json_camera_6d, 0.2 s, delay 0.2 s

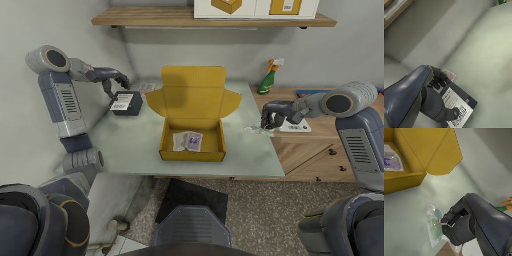R 281 -11 522, 1 62 79, -45 -70 55, 0, tips 12 35 122, 22 47 125, 2 50 127, -13 47 122, -28 88 110. L -304 -154 582, 6 51 86, -44 79 -44, 57, tips 15 -11 124, 21 -83 125, 4 -83 125, -12 -84 122, -28 -86 109. Base. Camera 511, 0 -62 -78
{"right": {"position": [0.281, -0.011, 0.522], "rotation": [-0.894, 0.358, -0.269, -0.448, -0.702, 0.554], "gripper": 0.000, "thumb": [0.012, 0.035, 0.122], "index": [0.022, 0.047, 0.125], "middle": [0.002, 0.050, 0.127], "ring": [-0.013, 0.047, 0.122], "little": [-0.028, 0.088, 0.110]}, "left": {"position": [-0.304, -0.154, 0.582], "rotation": [0.896, 0.348, -0.274, -0.439, 0.785, -0.437], "gripper": 0.057, "thumb": [0.015, -0.011, 0.124], "index": [0.021, -0.083, 0.125], "middle": [0.004, -0.083, 0.125], "ring": [-0.012, -0.084, 0.122], "little": [-0.028, -0.086, 0.109]}, "base": [0.000, 0.000, 0.000]}

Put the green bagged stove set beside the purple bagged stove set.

{"right": {"position": [0.210, 0.008, 0.472], "rotation": [-0.506, 0.680, -0.530, -0.862, -0.393, 0.319], "gripper": 0.000, "thumb": [0.018, 0.061, 0.110], "index": [0.019, 0.029, 0.116], "middle": [0.005, 0.036, 0.119], "ring": [-0.012, 0.047, 0.121], "little": [-0.028, 0.089, 0.110]}, "left": {"position": [-0.304, -0.154, 0.582], "rotation": [0.897, 0.348, -0.274, -0.438, 0.785, -0.437], "gripper": 0.057, "thumb": [0.014, -0.011, 0.124], "index": [0.021, -0.083, 0.125], "middle": [0.004, -0.083, 0.125], "ring": [-0.012, -0.084, 0.122], "little": [-0.028, -0.086, 0.109]}, "base": [0.000, 0.000, 0.000]}
